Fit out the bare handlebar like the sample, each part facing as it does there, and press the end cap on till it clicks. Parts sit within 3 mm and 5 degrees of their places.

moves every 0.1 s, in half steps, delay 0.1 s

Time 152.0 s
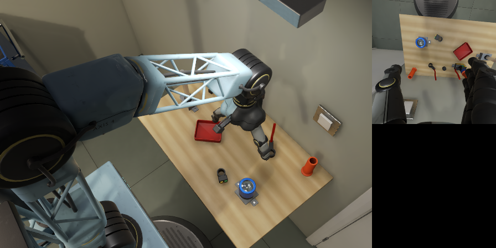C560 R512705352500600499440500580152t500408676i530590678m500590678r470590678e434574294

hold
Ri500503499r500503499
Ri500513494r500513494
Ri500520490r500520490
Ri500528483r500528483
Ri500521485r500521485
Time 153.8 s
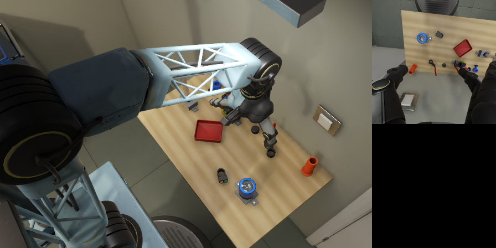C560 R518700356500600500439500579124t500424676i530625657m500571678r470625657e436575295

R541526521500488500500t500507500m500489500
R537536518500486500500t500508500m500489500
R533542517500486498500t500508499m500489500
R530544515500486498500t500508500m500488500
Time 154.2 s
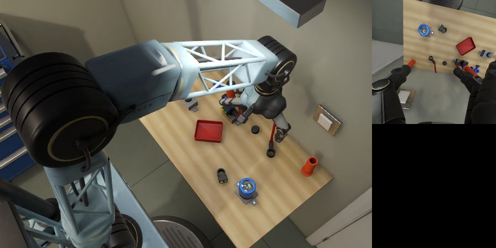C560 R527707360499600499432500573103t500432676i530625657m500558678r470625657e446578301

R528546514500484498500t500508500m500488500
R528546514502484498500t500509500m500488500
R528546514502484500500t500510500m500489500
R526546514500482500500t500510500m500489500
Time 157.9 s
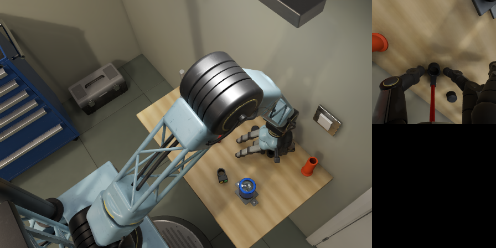C560 R543782368500600500401500514044t500465676i530624657m500533678r470624657e498614327

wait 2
Rt500503500m500497500
Rt500504500m500496500
Rt500504500m500496500
Rt500504500m500496500
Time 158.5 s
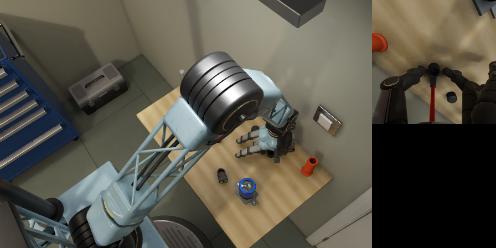C560 R543783368500600500401500514040t500467676i530624657m500531678r470624657e498615327

Rt500504500m500496500
Rt500504500m500496500
Rt500504500m500496500
Rt500499500m500500501
Rt500509497i500498503m500485495r500498503
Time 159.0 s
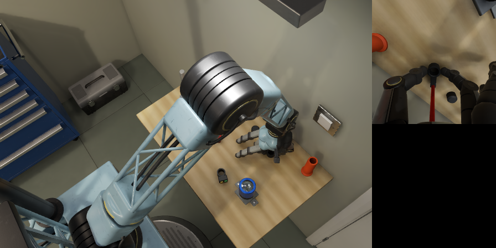C560 R543783368500600500401500514031t500472676i530624657m500526678r470624657e498615327

Rt500519493i500495504m500470487r500495504
Rt500526489i500493506m500462481r500493506
Rt500525490i500492506m500464482r500492506
R500488500t500525490i500492506m500463482r500492506
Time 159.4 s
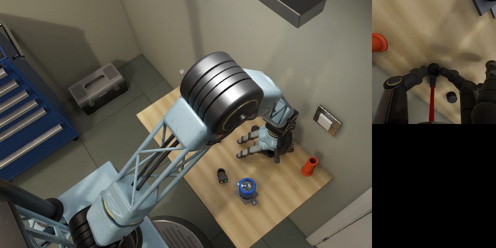C560 R543783368500600500401500514026t500474675i530619661m500523677r470619661e498615327

R500468500i500492506r500492506
R489446504500510500500i500492505r500492505
R474428509500524500500t500522492i500492505m500466485r500492505
R452422516500534500500t500518494i500492505m500471488r500492505
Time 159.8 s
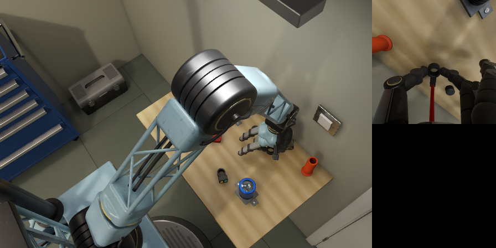C560 R541774369500600500402500520026t500474675i530609668m500523677r470609668e494610325

R432428522500540500500t500521493i500492505m500468486r500492505
R422436528500544500500t500523491i500492504m500464483r500492504
R418440529500548502500t500525490i500492504m500462482r500492504e413454514
R416444531500552502500i500494503r500494503e411458514
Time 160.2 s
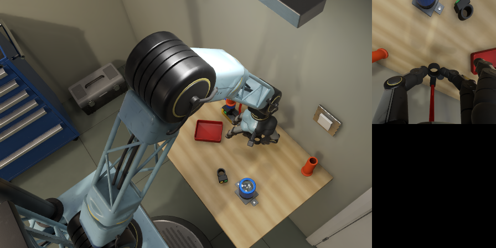C560 R526759374501600500413501549026t500474675i530599674m500523677r470599674e478598326

R413446533500554502500
R415448533500556502500
R418450531500558502500
R420450532500558502500
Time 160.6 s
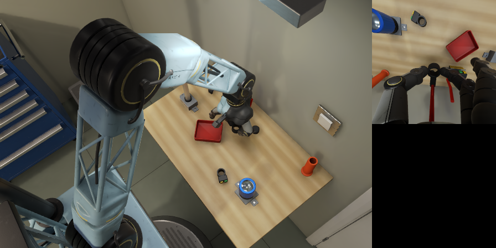C560 R508747381500600500441500581026t500474675i530595676m500523677r470595676e459589328

R423448535502556500500
R427446535502556500500
R429444536500558502500
R432444541500558502500
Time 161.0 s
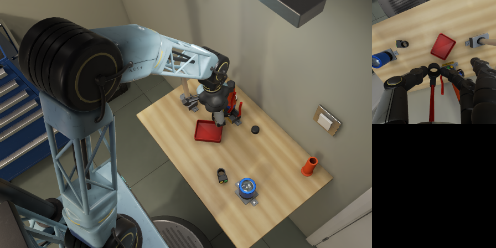C560 R491736388501600501481500598026t500474675i530595676m500523677r470595676e443583325

R435442545500556502500
R442440553500556502500
R447440564500558502500
R452448573500556502500
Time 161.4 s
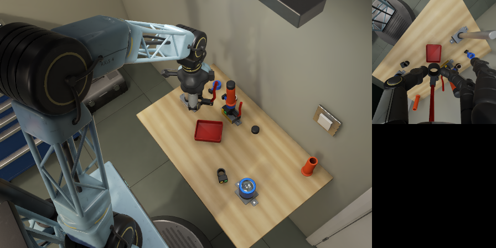C560 R478723399500600500525500597026t500474675i530595676m500523677r470595676e432580322

R456456583500554500500
R460468590500552500500e478514546
R465480597502550500500e480522557
R467498595502544500500e484528564
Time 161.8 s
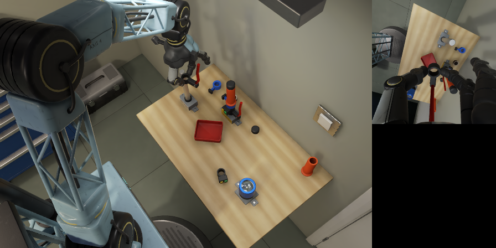C560 R468714418500600499562500579026t500474675i530595676m500523677r470595676e427582328

R473518586502538500500
R482532564502530500500
R491540535502520500500
R496530511502512500500
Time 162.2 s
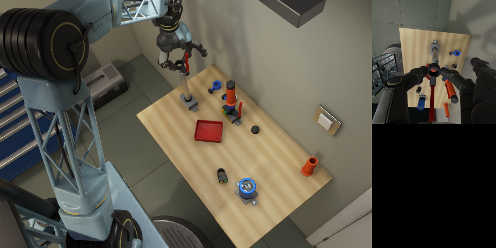C560 R463719435500600500580500559026t500474675i530595676m500523677r470595676e424589343

R500512502
hold
hold
R502504498497498497500
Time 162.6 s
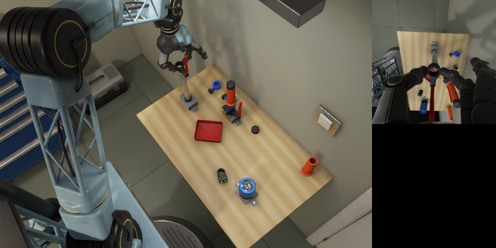C560 R463722436500600500583500556026t500474675i530595676m500523677r470595676e424590346

R502510500493498496500
R502518502491496494500
R503522503491496494500
R502524500495498495500
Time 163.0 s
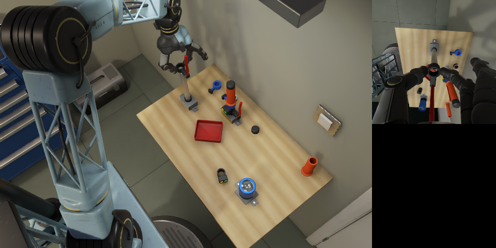C560 R464725436503600495581500558026t500474675i530595676m500523677r470595676e423592349

R502524500497498497500
R500526498
R500532500497500497500
R498538502490500492500
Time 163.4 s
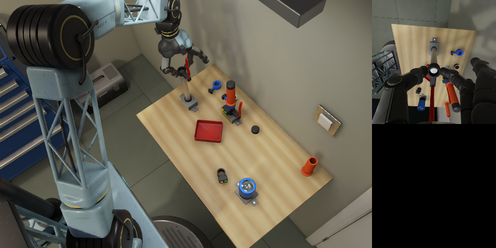C560 R464730436505600493581500559026t500474675i530595676m500523677r470595676e423595353

R497540503483500486500
R497542503476498480500
R497542503472498478500
R495542505470498477500
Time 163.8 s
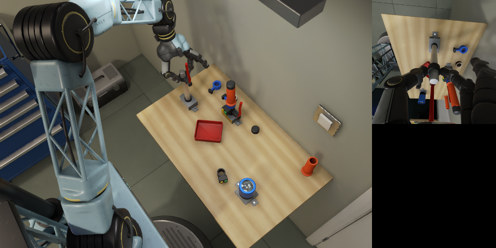C560 R464739436516596478580500560026t500474675i530595676m500523677r470595676e418602363

R495544503470498477500
R497546503472498480500
R497550503475498482500
R498560502484500486500
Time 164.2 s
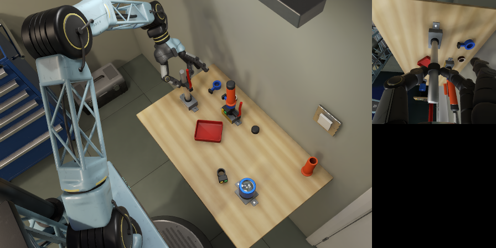C560 R463749437530586459580501560026t500474675i530595676m500523677r470595676e410617378

R500568500493500492500
R500572498e489548532
R500570498
R500554498
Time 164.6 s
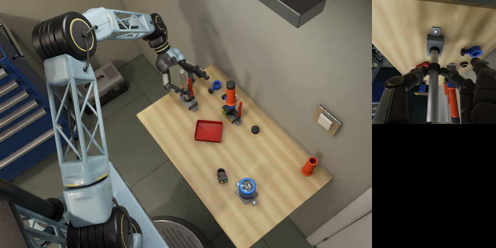C560 R463764437534582454580500560026t500474675i530595676m500523677r470595676e406630387

R500536498500500500500
R500516498
R500506498
hold
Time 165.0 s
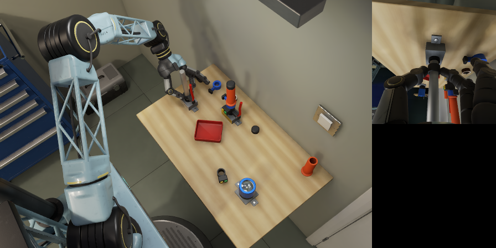C560 R463770437535582454580500560025t500474675i530595676m500523677r470595676e406635390

hold
R500502498500498500500
R500506498500496500500
R500512498
R500514498498498500500
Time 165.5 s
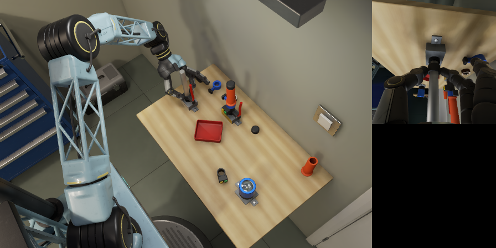C560 R463771437535582455579500562025t500474675i530595676m500523677r470595676e406635390

R500512500
R500508500
hold
hold
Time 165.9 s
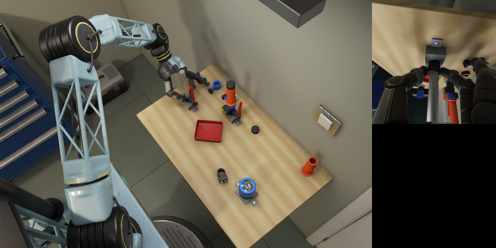C560 R463773437536582455578501562025t500474675i530595676m500523677r470595676e405637391

Rt500518493m500471488
Rt500506498m500490497
Rt500499500m500500501
Rm500501500
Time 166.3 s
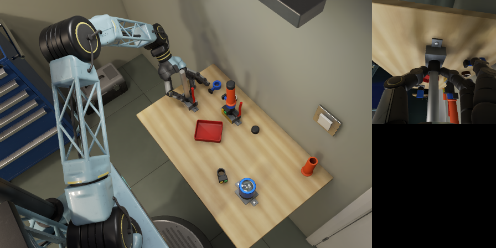C560 R463774437536582455578501562026t500474675i530595676m500523677r470595676e405637391

Rt500499500
R502500498m500500499
Rt500497500m500502500
Rt500495500m500504500
hold
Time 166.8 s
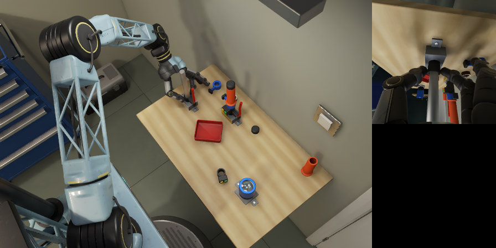C560 R463774437536582455578501562032t500471675i530595676m500526678r470595676e405637391

Rt500498500i500510495m500503500r500510495
Rt500499500i500517491m500502500r500517491
Ri500520488r500520488
Ri500516489r500516489
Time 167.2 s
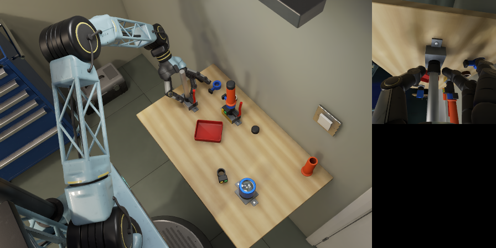C560 R463774437536582455578501562039t500468675i530607670m500530678r470607670e405637391

Ri500513490r500513490
Rt500499500i500509493r500509493
R500498502t500497500i500506495m500502500r500506495
R492484509t500494500m500506500
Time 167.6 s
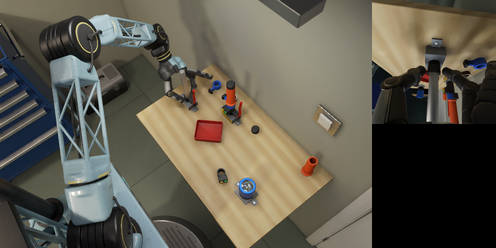C560 R463774437536582455578501562040t500467675i530623659m500530678r470623658e405637391

R484466515t500491500m500509500
R476442528501498504500t500489500m500511500
R472422535503494507500t500491500i500502498m500509500r500502498
R472408535502492511500
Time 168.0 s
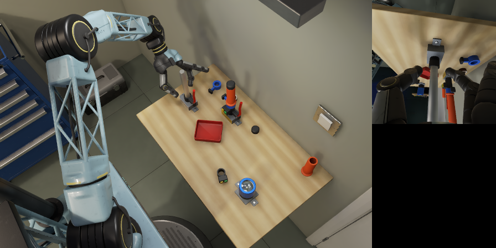C560 R459764442535583456577502563059t500458675i530623659m500540678r470623659e405634389

R472400527501490515500
R481396514503488517500
R490396498504488517500r500503497
R503400476504486517500
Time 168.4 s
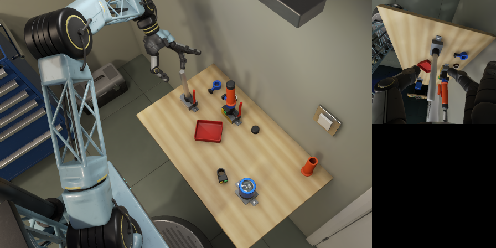C560 R454742447529587460571508570066t500454675i530623659m500544678r470623659e407622381

R517406457504484517500
R530420437504484519500i500503497
R539436422504484519500
R546454412504484519500
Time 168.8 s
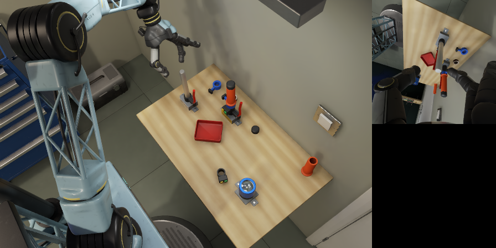C560 R458724436521592467560514579067t500454675i530623659m500544678r470622659e414604365

R545468405506484520500
R541488403506482520500
R537508402506482518500
R532534407508482518500e525470440
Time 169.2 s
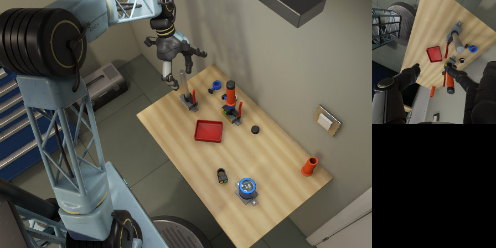C560 R467719415512596475546517587067t500454675i530622659m500544678r470622659e423590345

R529550412508480518500
R531558415509480516500
R533558415509482516500
R533556413511482517500
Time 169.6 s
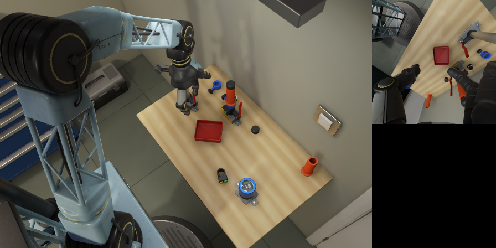C560 R473730396502598482530516594067t500454675i530622659m500544678r470622659e429585334

R537554414511482515500
R539554414511482515500
R539554414509482514500
R538552416510484512500
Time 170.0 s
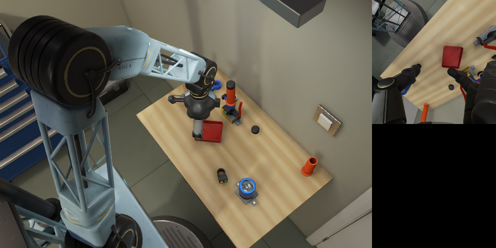C560 R481742377492599490515511598067t500454675i530622659m500544678r470622659e438583328

R537552422510486510500e548510496
R534554426509486508500
R534556428509488508500e556520506
R534562429507490508500e563526510
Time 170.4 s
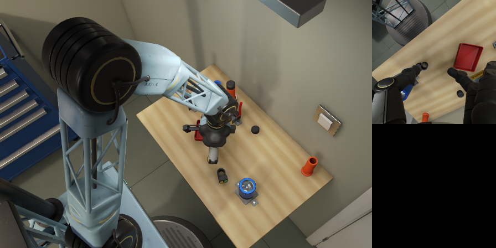C560 R488754360485599496503504600067t500454675i530622659m500544678r470622659e450586326

R532568435507490506500e576532508
R523564452
R515554470502498500500
R505534487
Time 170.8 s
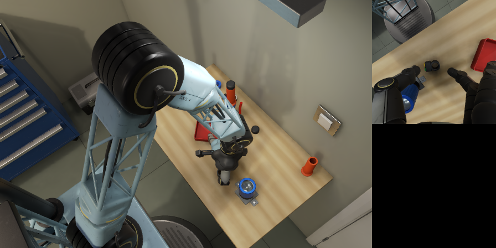C560 R493768348481598500498500600067t500454675i530622659m500544678r470622659e465592328

R501514496
hold
hold
hold
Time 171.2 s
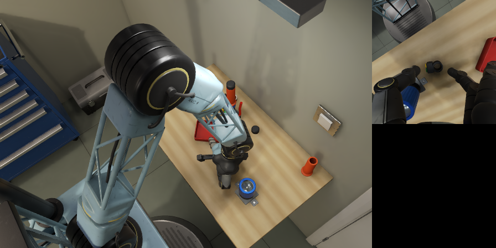C560 R494771347481598500498500600067t500454675i530622659m500544678r470622659e470595329

R500508500
R500518500500498500500
R502530500
R500536500
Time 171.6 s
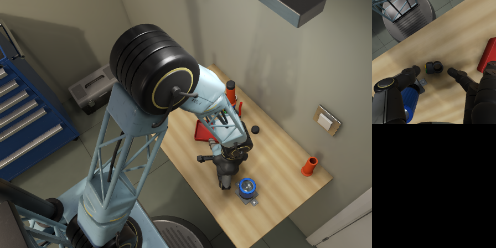C560 R494774347481598500497500600067t500454675i530622659m500544678r470622659e471596329

R500536500
R500532500500500500500
R500522500
R500510500
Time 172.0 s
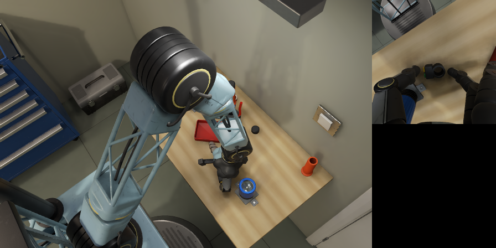C560 R494781347481598499497500600067t500454675i530622659m500544678r470622659e478602332

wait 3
Rt500503500i500502498m500497500r500502498
Rt500505500m500495500
hold
Rt500504500i500503497m500495500r500503497
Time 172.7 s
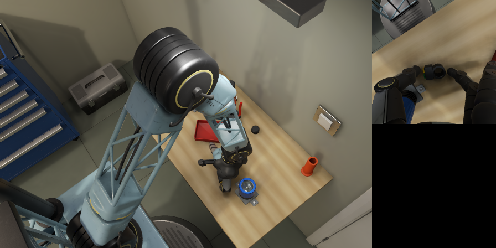C560 R494782347481598500497500600063t500456675i530622660m500542678r470622660e479602333

Rt500504500m500495500
Rt500504500m500495500
Rt500504500m500495500
Rt500500501m500499500
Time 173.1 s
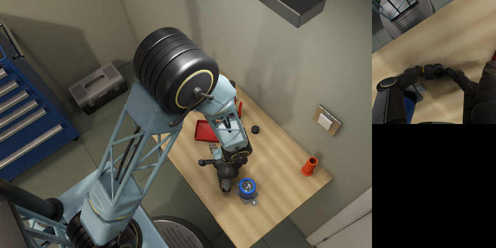C560 R494782347481598500497500600054t500460675i530621660m500537678r470621660e479602333

Rt500509498i500502498m500485496r500502498
Rt500520495i500498501m500470490r500498501
Rt500527491i500495504m500460484r500495504
Ri500494505m500462486r500494505
R500490500t500528492i500495504m500461485r500495503
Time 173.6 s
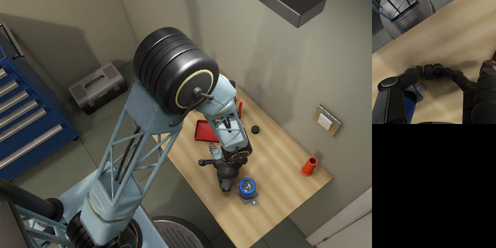C560 R494782347481598500497500600048t500462675i530615665m500534677r470615665e479602333

R500470500t500527492i500496503m500460485r500496503
R497446505500504500500r500497502
R490422516500510500500i500497502r500494503
R481412533498518498500r500497502
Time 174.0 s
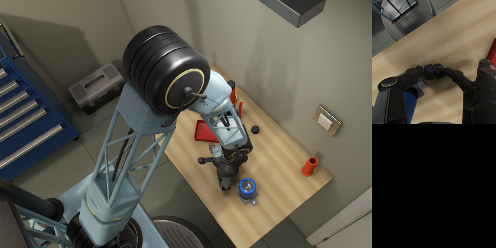C560 R494776348481598500498500600048t500463675i530610669m500534677r470610669e474598330

R473412549498524498500r500496502
R467418560498528500500r500495503e409458487
R465422566500532500500i500499500r500497502e415466486
R462426572500536498500r500497502e425470480
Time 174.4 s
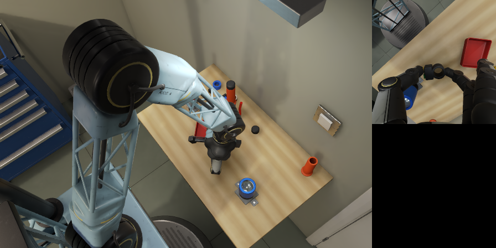C560 R488757357483599502515500599048t500463675i530608670m500534677r470604672e454587326

R462430574500536498500i500498501r500498501e435476478
R462432574500538500500i500495503r500500499
R463434576500540500500
R463434578502540500500i500496502r500498501
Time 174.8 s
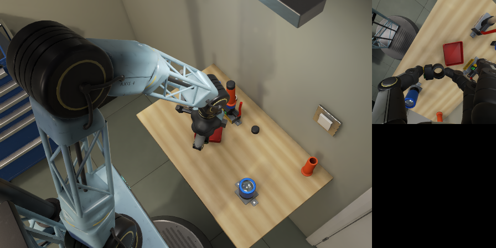C560 R480741374486599506542500591048t500463675i530605672m500534677r470601674e438581321

R463434578502538502500r500495502
R467436579502538502500i500498501
R470438584504538501500i500497501
R471446588504538501500r500497501
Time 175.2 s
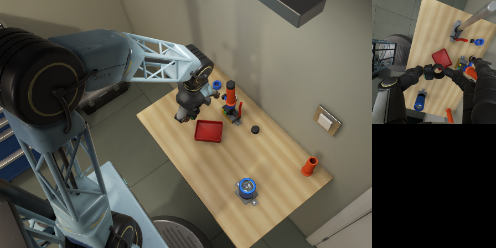C560 R473727391489599510567500574048t500463675i530601674m500534677r470597675e430578317

R472456592503536503500
R475468599503532503500i500497501
R476476603503530503500
R474490601502526502500
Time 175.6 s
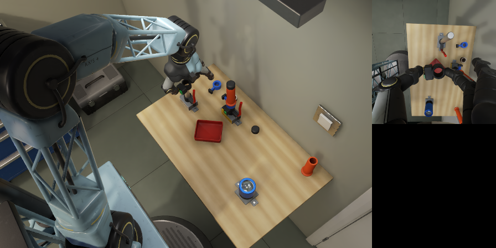C560 R467717412491599515585499553048t500463675i530597675m500534677r470595676e426579321

R476506595502520502500e486526565
R482522576504512501500
R488532545
R496528518
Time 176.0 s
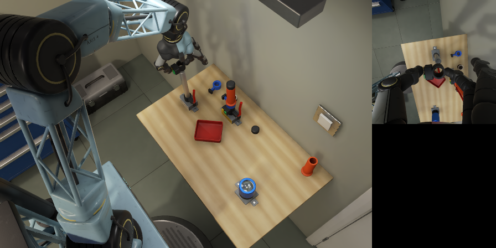C560 R462718432493598517592500540048t500463675i530596676m500534677r470595676e424585335

hold
R500502498
hold
R500500498
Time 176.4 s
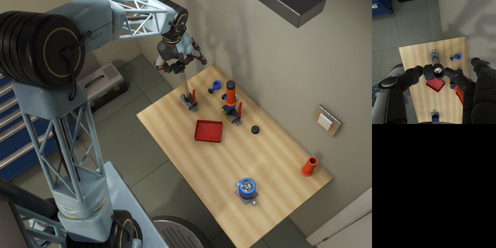C560 R462721435493598518592500539048t500463675i530596676m500534677r470595676e424586338

hold
hold
R500506498
R500512498498500500500
